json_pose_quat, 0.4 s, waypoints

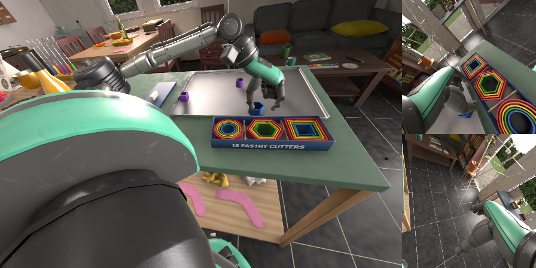R 462 -259 366, -1 0 -100, 100 0 -1, 96, tips 15 -12 123, 21 106 124, 4 106 125, -13 107 122, -28 104 102. L 441 293 84, -1 -1 -100, -64 77 0, 29, tips 15 -16 124, 15 -75 125, 6 -44 73, -10 -40 65, -21 -39 59. Base. Head 57 40. Camera 118 71 354, 30 64 -70, 83 -54 -14
{"right": {"position": [0.462, -0.259, 0.366], "rotation": [0.001, -0.707, -0.707, 0.003], "gripper": 0.096, "thumb": [0.015, -0.012, 0.123], "index": [0.021, 0.106, 0.124], "middle": [0.004, 0.106, 0.125], "ring": [-0.013, 0.107, 0.122], "little": [-0.028, 0.104, 0.102]}, "left": {"position": [0.441, 0.293, 0.084], "rotation": [0.007, 0.338, -0.941, 0.005], "gripper": 0.029, "thumb": [0.015, -0.016, 0.124], "index": [0.015, -0.075, 0.125], "middle": [0.006, -0.044, 0.073], "ring": [-0.010, -0.040, 0.065], "little": [-0.021, -0.039, 0.059]}, "base": [0.000, 0.000, 0.000], "head": [0.995, 0.696]}

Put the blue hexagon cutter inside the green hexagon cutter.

{"left": {"position": [0.471, 0.334, 0.079], "rotation": [0.008, 0.556, -0.831, 0.002], "gripper": 0.032, "thumb": [0.015, -0.014, 0.124], "index": [0.015, -0.078, 0.125], "middle": [0.006, -0.044, 0.075], "ring": [-0.011, -0.040, 0.066], "little": [-0.021, -0.039, 0.060]}, "head": [0.993, 0.695]}
